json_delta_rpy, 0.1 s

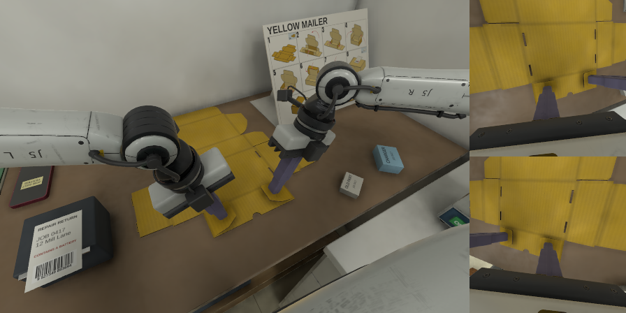R 374 -233 23, -2 31 -95, 7 -95 -31, 0. L 362 -89 23, 2 -30 -95, 6 -95 30, 0. Base. Camera 144 -31 440, 63 -27 -73, -39 -92 0

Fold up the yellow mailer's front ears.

{"right": {"position": {"x": 0.5, "y": -1.0, "z": 1.3}, "rotation": {"roll": -0.5, "pitch": 0.2, "yaw": 0.0}}, "left": {"position": {"x": -0.4, "y": 1.2, "z": 0.8}}}
